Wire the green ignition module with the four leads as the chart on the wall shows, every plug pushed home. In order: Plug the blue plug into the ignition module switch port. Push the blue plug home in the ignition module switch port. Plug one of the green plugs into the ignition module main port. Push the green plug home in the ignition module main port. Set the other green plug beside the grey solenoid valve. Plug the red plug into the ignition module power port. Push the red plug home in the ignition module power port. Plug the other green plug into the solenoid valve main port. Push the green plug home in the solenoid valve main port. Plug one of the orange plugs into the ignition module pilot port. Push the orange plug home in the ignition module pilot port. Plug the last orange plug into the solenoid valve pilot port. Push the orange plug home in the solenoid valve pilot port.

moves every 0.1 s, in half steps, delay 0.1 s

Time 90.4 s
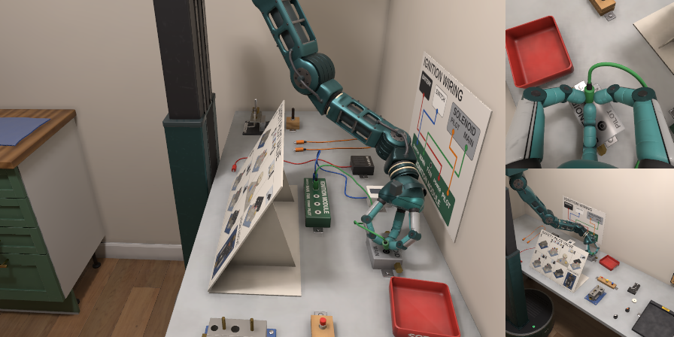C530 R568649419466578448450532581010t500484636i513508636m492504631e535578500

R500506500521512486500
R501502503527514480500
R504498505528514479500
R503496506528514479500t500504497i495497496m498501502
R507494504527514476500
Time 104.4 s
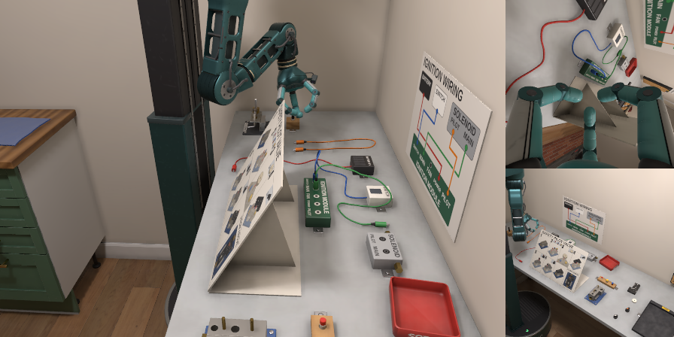C530 R530618532523573436500434425025t500479636i518511637m482510636e474588513

R403520515508482527500
R415526506503480531500
R426528503501478532500
R436530501499478531500
R440530501498478533500
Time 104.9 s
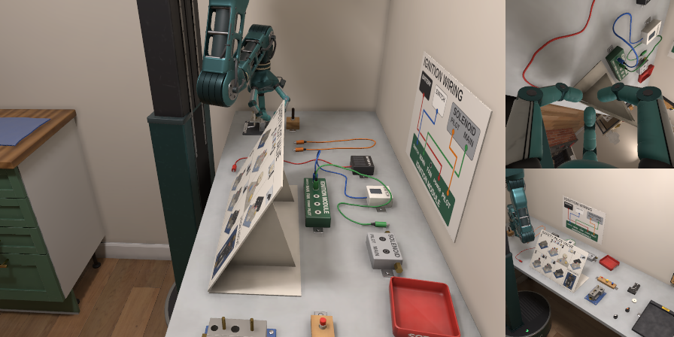C530 R508623535517580443527440424025t500479636i518511637m482510636e476584498

R444528502499476531500
R448528503497476530500
R452528504497476530500
R457528504497476530500
R457530504499476531500
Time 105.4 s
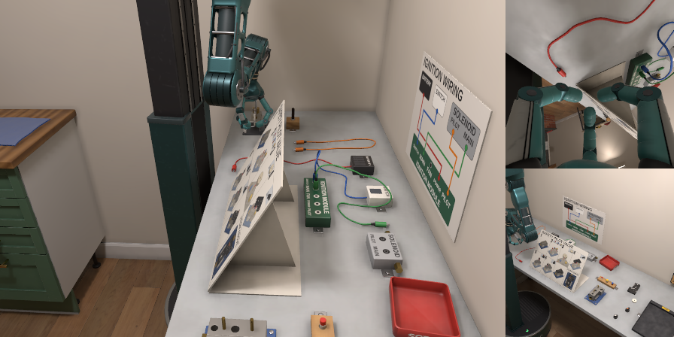C530 R494630536508582443557450435025t500479636i518511637m482510636e480583495

R457532504500476530500
R458534502500478530500
R462538499499480527500
R470544497499486522500
R479544493500490516500
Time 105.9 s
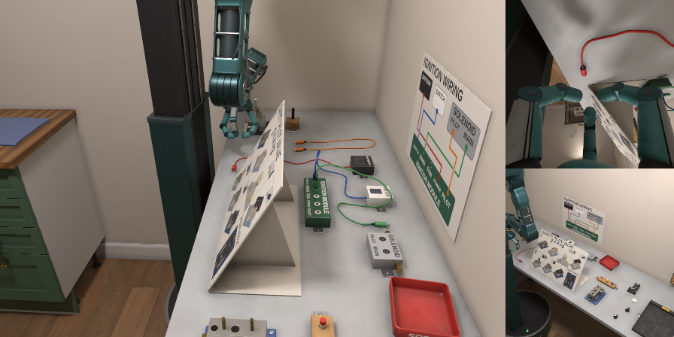C530 R483639536499582443580466450025t500479636i518511637m482510636e483584496

R487528495501496510500
R495512497
hold
R500500500500500500500
R500498500
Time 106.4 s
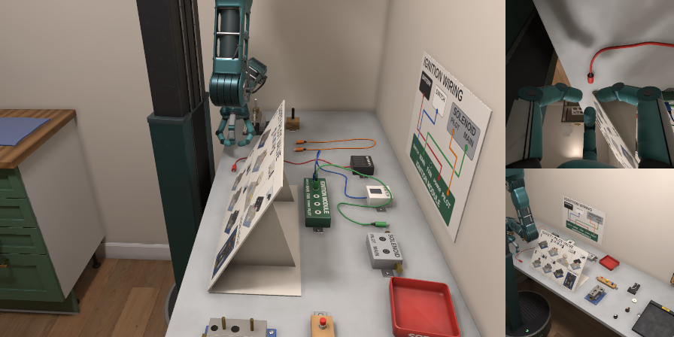C530 R481644535496582443583471452025t500479636i518511637m482510636e483584496

R501502498
R501520485
R500540470500498500500
R500550463
R500550463502498501500
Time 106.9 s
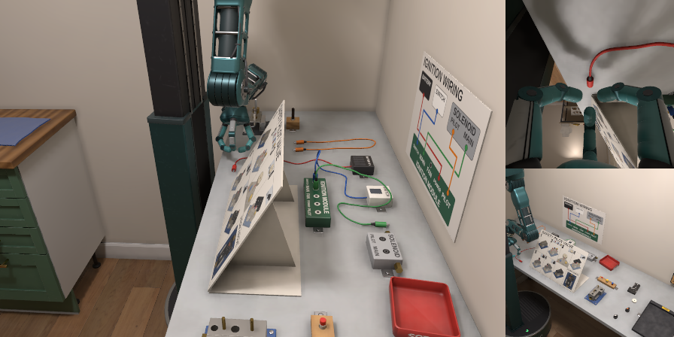C530 R481650531496582443583471453025t500479636i518511637m482510636e482583494

R498542470
R498532478
R499522486
R500514491
R501508494
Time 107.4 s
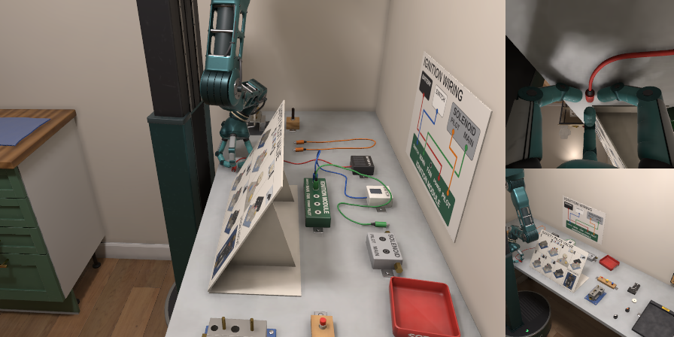C530 R481659525496582443584472453025t500479636i518511637m482510636e478582492

hold
Rt500499500
hold
Rt500502500i498499500m502499500
Rt500505500i496498500m504498500
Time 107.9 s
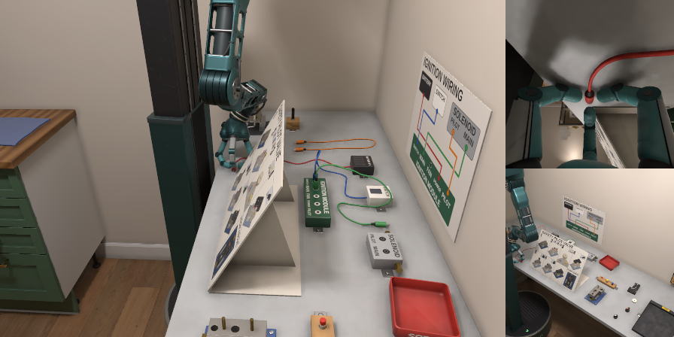C530 R481659525496583444584472453025t500479636i518510636m482510636e478581491

R499504497
Rt500504500i496498500m504498500
Rt500503500i496498500m504498500
Rt500499500i501500500m504498500
Ri501501500m504498500
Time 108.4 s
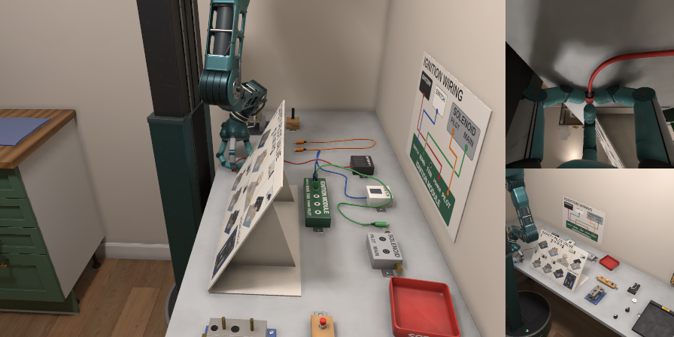C530 R481659525497582444584472453014t500484636i514508636m487507636e478581491

Rt500501499i498499499m501499499
Rt500504499i495497498m504498498
hold
Rt500503498
R498498499t500504497i495497496m503498498
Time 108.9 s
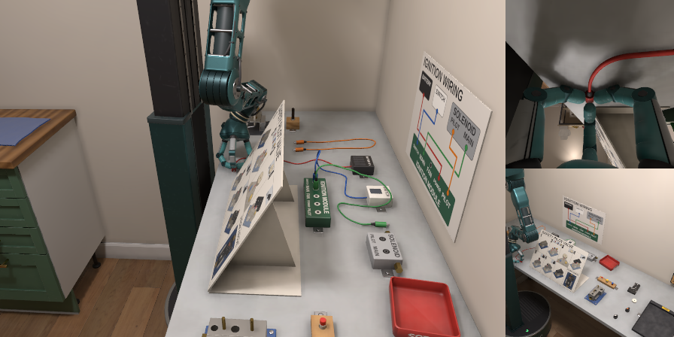C530 R481659525496582443584471453012t500484637i513508636m489506635e478581491

R498492499i494496496
R500482500
R500472500i495497497m499500501
R500456500
R500444500
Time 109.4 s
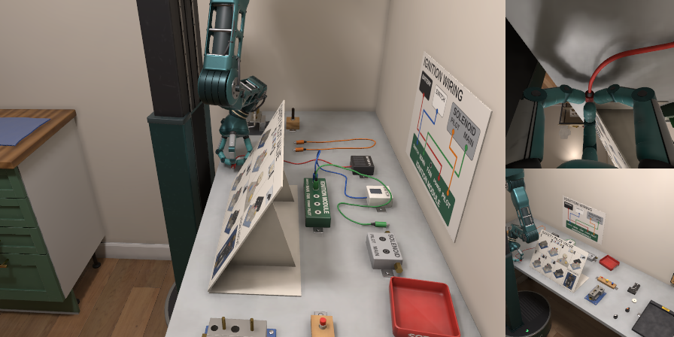C530 R481655525496582443584472453011t500484636i513508636m491505634e477581490

R500434500i495496496
R500432500i494496495
R500454500t500505497i493495495m501500500
Rt500506496i493495494
Rt500505496i494495495
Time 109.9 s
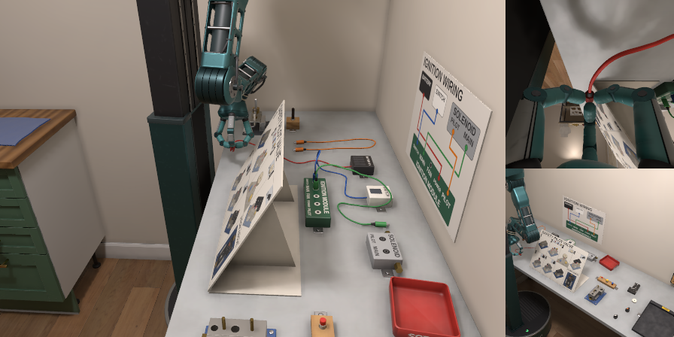C530 R481641525496583444584472453011t500485636i513508636m491505634e476579487

Rt500504497i495496496m499501501
R505498503i495496496
R522494519508496490500i495496496
R543490537515494481500i495496496
R562484550521492475500i495495496
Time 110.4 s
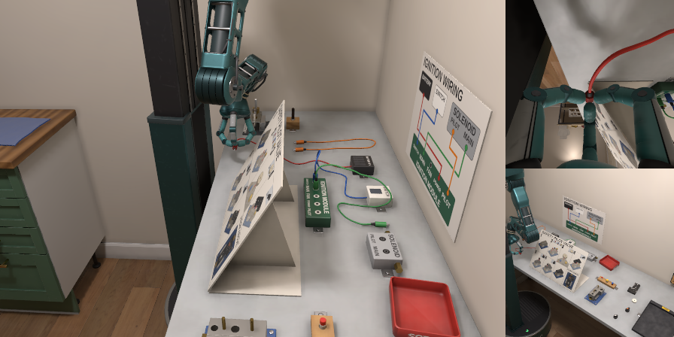C530 R484640527501584446583470454012t500485636i513508636m490506635e476579488

R571478553522490473500i495495496
R578474549521488470500i495495496m500500501
R580470546520488468500t500505496i494495494m501500500
R583464541516490466500i493494494m502499499
R585460537515490465500t500506496i493494494
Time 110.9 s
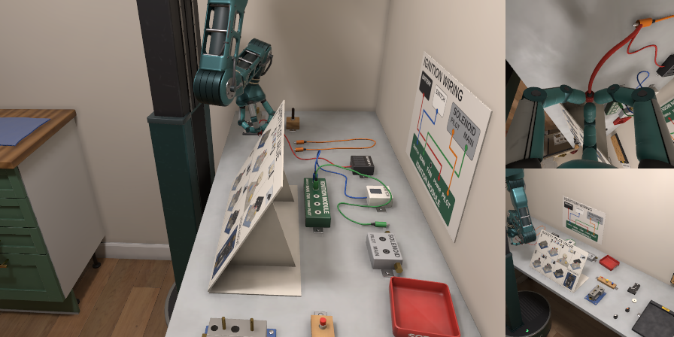C530 R504634540527589463578458454012t500485636i513508636m490506635e475582493

R587456529510488465500i493494494
R590454524508486465500i493494494m501499500
R592452516501486464500i493494494
R592450507497486464500i493494494
R591452497491484466500i493494494
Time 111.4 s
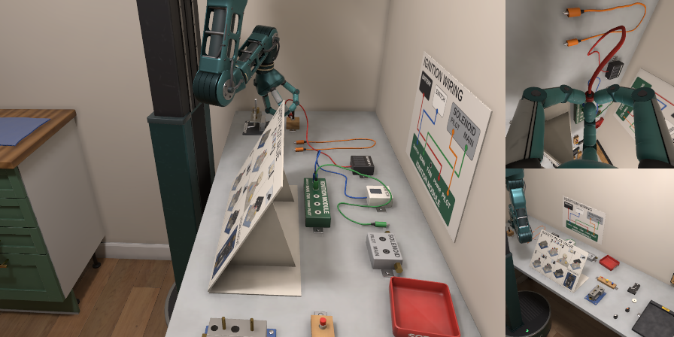C530 R527622547556579474567438459011t500485636i513508636m491505635e473584500

R588454489486484467500i493494494
R580462482479482472500i493494494
R576468478474482477500i493494494m500500501
R567478473470482484500i493494494
R562486470468482492500i493494494
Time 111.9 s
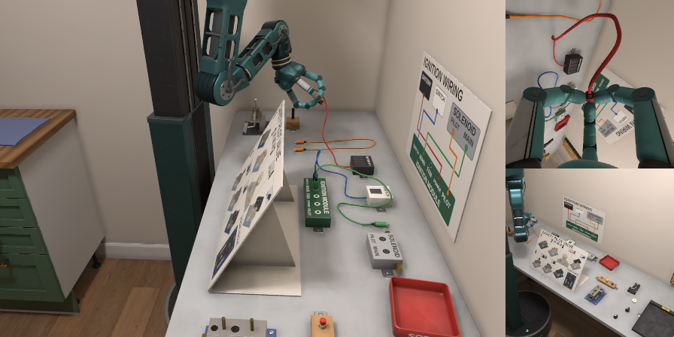C530 R549611543577558473555419480011t500485636i513508636m491505635e473587509

R554496468465480497500i493493494
R548502467465480501500i493493494
R541508463468482505500i493493494
R537510461469482510500i493493494
R533514461470482513500i493493494
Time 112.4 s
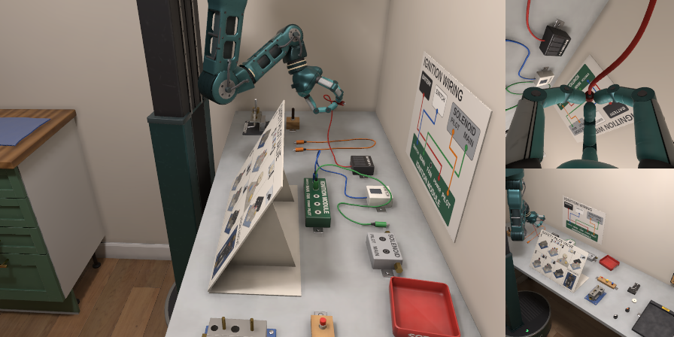C530 R562610534581550471556418513011t500485636i513508636m491505635e474589517

R531514460471482516500i493493494
R528516458472482519500i493493494
R523514453472484521500i493493494
R521514450474484522500i493493494
R517510443476482523500i493493494
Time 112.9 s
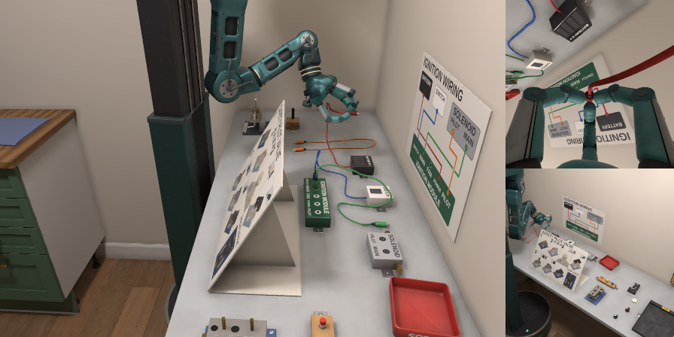C530 R569614523577556471563435542011t500485636i513508636m491505636e477590523

R516504438477482526500i493493494
R511496433478484527500i493493494
R510488432480486523500i493493494
R504486438483490518500i493493494
R501488462490494510500i493493494
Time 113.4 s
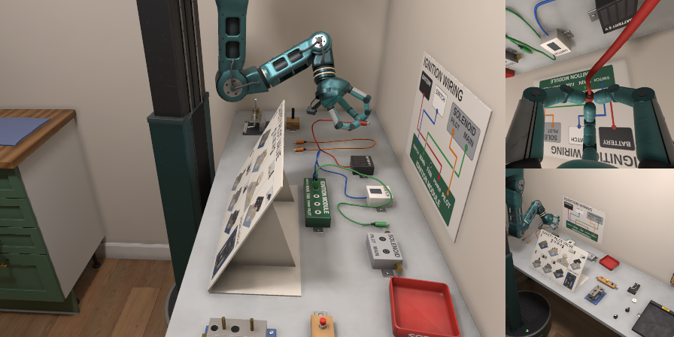C530 R573614506568567471567459562011t500485636i513508636m491505636e482591528

Ri493493494
Rt500504497i495495496m499501501
Ri495495496
Ri495495496
Ri495495495
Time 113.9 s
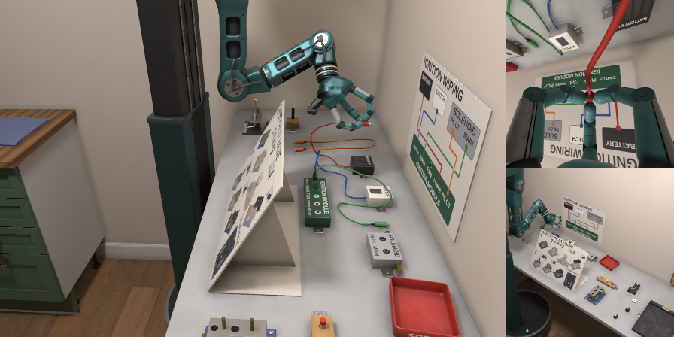C530 R572613503567568470567463564012t500485636i513508636m490506636e484591528

Ri495495495
Ri495495495 B493500503
Ri495495496 B481500508
Ri495495496 B467500513
Ri495495496 B455500516
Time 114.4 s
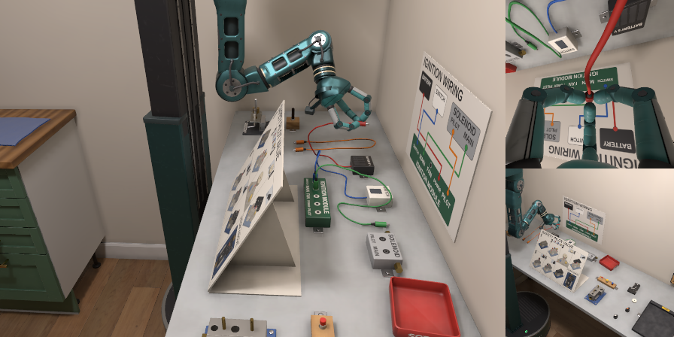C530 R570614505567568471566463565012t500484636i513508636m489506636e481591529

Ri495495496 B445499521
Ri495495496 B438499525
Ri495495496 B434499526
Ri495495496 B434499526
Ri495495496 B437499527
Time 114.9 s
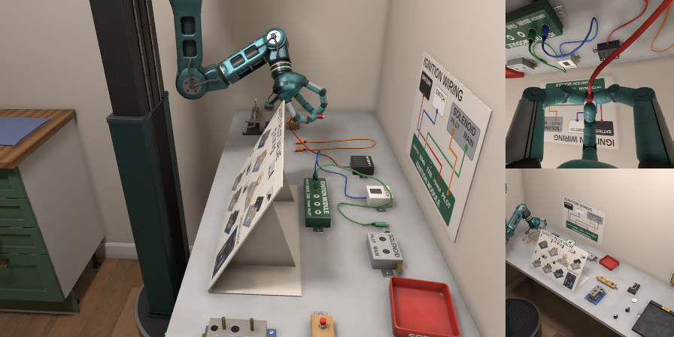C530 R540613519570568476560463570012t500484636i513508636m489506636e453591535

Ri495495496 B443499525
Ri495495496 B451499522
Ri495495496 B463499517
Ri495495496 B476500510
Ri495495496 B490500504
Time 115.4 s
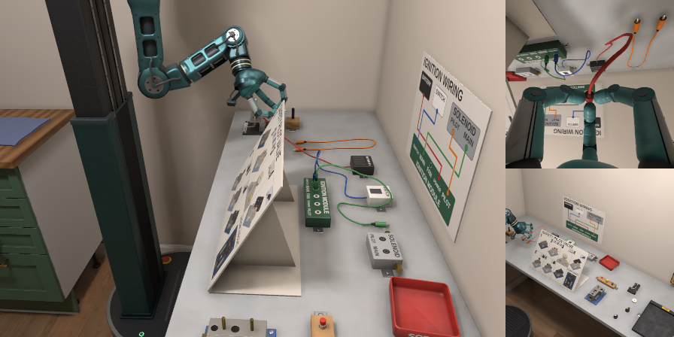C530 R515613529572567482554462575012t500484636i513508636m489506636e426591538

Ri495495496 B503500508
Ri495495496 B514500521
Ri495495496 B523501538
R505502503i495495496 B531501553
Ri495495496 B538502564
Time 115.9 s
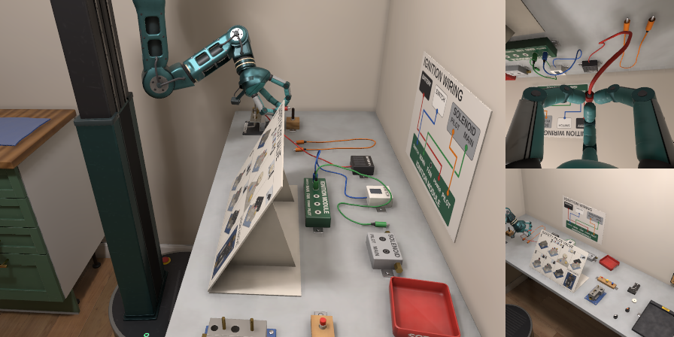C530 R522613536572568487549462578012t500484636i513508636m489506636e428591539

Ri495495496 B544503571
Ri495495496 B547503576
Ri495495496 B548503577
R501500503i495495496 B547503576
Ri495495496 B545503572
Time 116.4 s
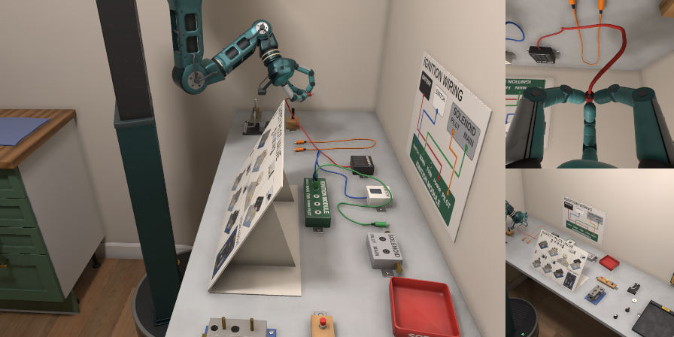C530 R543613567573568506528462588012t500484636i513508636m489506636e450591545

Ri495495496 B540503563
Ri495495496 B532502552
Ri495495496 B524501538
R496498495i495495496 B515501523
Ri495495496 B507501507
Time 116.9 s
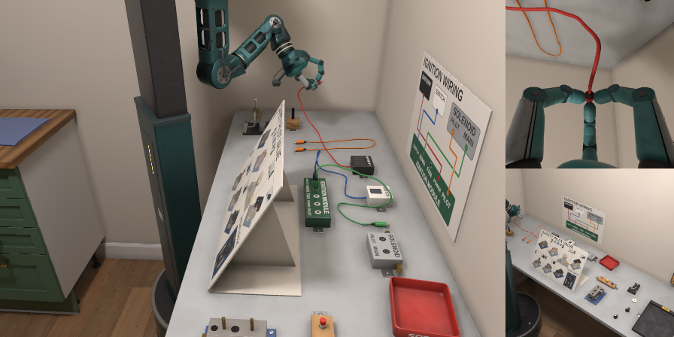C530 R552613593571568520510463592012t500484636i513508636m489506636e467591555

R497498494i495495496 B504501491
Ri495495496 B507501476
Ri495495496 B513500461
Ri495495496 B518500447
R508502502i495495496 B522499436
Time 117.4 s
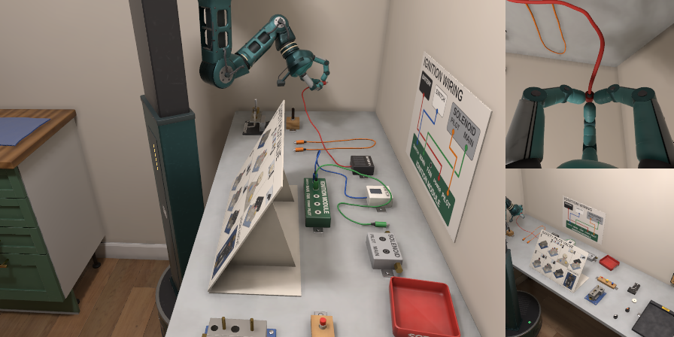C530 R558613588572568515516462591012t500484636i513508636m489506636e471591556

Ri495495496 B524499429
R502500496i495495496 B526499423
Ri495495496 B528498420
Ri495495496 B528498419
Ri495495496 B526498423
